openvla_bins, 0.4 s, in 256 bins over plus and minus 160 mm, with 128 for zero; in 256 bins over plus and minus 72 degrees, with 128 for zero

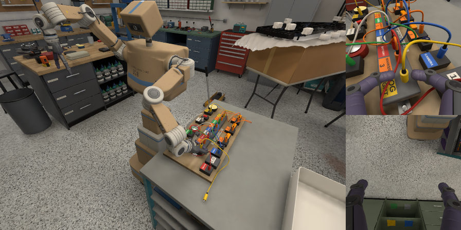R -625 -263 885, -2 81 59, 80 37 -48, 126, tips 0 -74 146, 0 74 147. L 162 170 866, 63 12 77, 64 48 -60, 25, tips 0 20 130, 0 -21 131. Base. Camera 1551, 0 -80 -60

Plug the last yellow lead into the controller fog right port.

128 128 128 128 128 128 255 128 128 128 128 128 128 124 126 122 128 128 128 36 128 124 126 128 133 126 128 128 128
